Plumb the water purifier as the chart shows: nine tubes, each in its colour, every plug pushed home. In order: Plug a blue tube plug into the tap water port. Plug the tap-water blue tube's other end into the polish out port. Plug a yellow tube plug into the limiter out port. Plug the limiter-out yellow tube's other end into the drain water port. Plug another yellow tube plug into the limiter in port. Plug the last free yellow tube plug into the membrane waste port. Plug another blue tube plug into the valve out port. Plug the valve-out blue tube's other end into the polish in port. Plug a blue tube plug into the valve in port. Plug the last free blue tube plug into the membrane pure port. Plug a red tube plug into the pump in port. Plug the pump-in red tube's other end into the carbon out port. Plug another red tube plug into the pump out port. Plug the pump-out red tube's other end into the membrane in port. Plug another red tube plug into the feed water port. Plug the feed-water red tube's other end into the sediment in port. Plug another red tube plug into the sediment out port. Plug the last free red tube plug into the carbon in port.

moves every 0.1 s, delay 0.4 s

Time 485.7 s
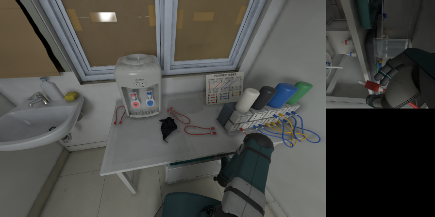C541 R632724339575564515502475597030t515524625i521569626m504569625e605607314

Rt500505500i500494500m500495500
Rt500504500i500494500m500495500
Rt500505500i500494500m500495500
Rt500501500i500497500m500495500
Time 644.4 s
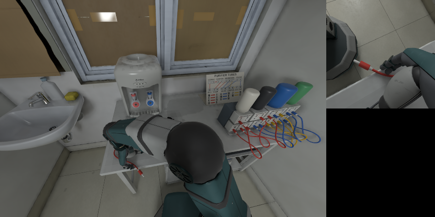C541 R467645314562575524440565453091t515493624i521597626m504599625e514544275

R500500490500502499500t500512500i500488500m500488500
R500501490500502499500t500510500i500490500m500488500
R499502490500501499500t500508500i500495500m500495500
R499502490500501499500t500502500i500497500m500495500
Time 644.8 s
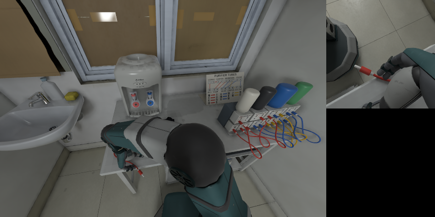C541 R467645310563574524440565454057t515511624i521581625m504584625e514543273

R499503491500501499500t500503500
R499504492500500499500t501504499i500496499m500497499
R499505492t500501500i500499500m500499500
R498506492500500499500t500501500
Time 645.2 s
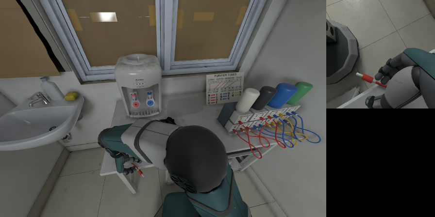C541 R466646306564573522440566455034t515522624i521571625m504573625e514543272

R499508494500500499500t500499500
R499511496
R501513498500500499500
R505516503499502499500
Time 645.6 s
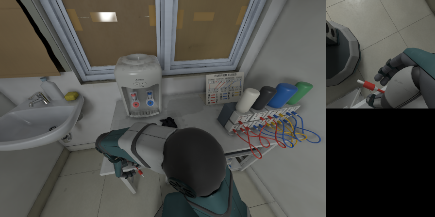C541 R466648302565572522441567455030t515525624i521568625m504570625e513543271

R507516508500503500500
R507513509500503500500
R505509507500502500500
R502505504
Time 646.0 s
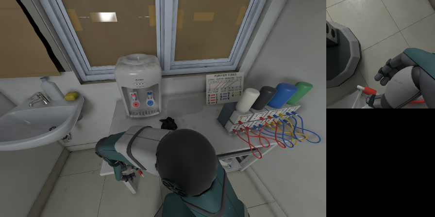C541 R466653300567571522442568455030t515524624i521569625m504570625e510544271

hold
hold
R501500500
Rt500504500i500495500m500495500
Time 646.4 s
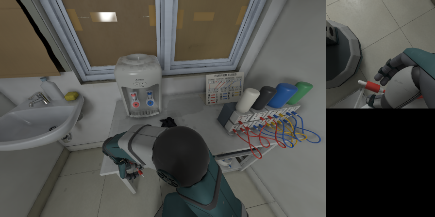C541 R468658304568571519440568457030t515524624i521569625m504570625e509546274

R500500500500501500500
R500500500t500504500i500495500m500495500
R500500500500500500500t500504500i500495500m500495500
Ri500495500m500495500
Rt500503500i500494500m500495500
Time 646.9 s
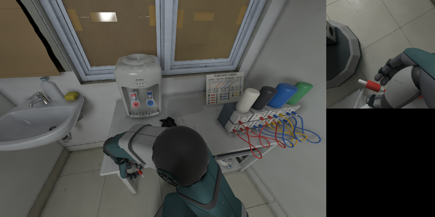C541 R469658304567571519440568457029t515525624i521568625m504569625e509546274

Rt500503500i500494500m500495500
Rt500504500i500494500m500495500
Rt500499500i500499499m500495499
Rm500494500
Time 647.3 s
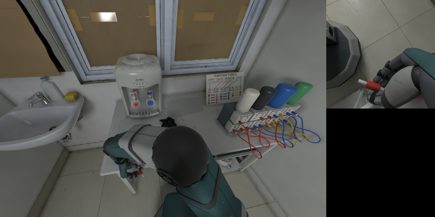C541 R469658304568571519440568458017t515530624i521561626m504562625e509546274

Rt500504499i500496499m500499500
Rt500510498i500493499m500500499
Rt500509498
Rm500499499
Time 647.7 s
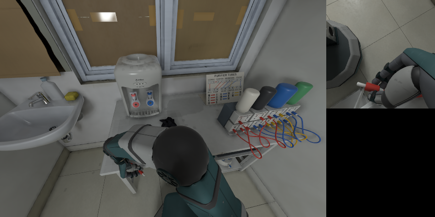C541 R469658304568571519440568458011t515530625i521557626m504556626e509546274

hold
Rt501507498
hold
hold
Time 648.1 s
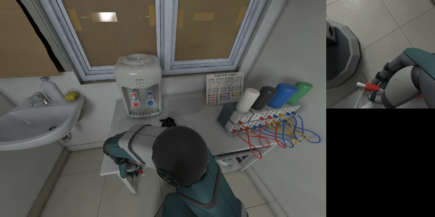C541 R469658304568571519440568458010t515531624i521556626m504556625e509546274

Rt502508498
Ri499493497
hold
R501497499t502510498i499492497m500498499
